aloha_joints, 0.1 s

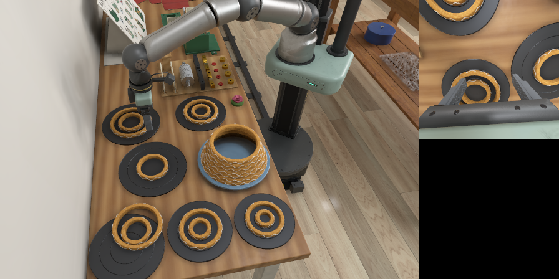R joints 18 59 -17 49 15 74 19, 674 -291 889, 0 0 -100, 77 64 0, 92. Torso joints 460. Camera 1236 255 1621, -58 -33 -75, -49 87 0
[0.309, 1.029, -0.304, 0.850, 0.268, 1.295, 0.330, 0.83, 0.460]

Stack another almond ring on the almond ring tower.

[0.387, 1.154, -0.317, 0.648, 0.294, 1.370, 0.425, 0.83, 0.460]
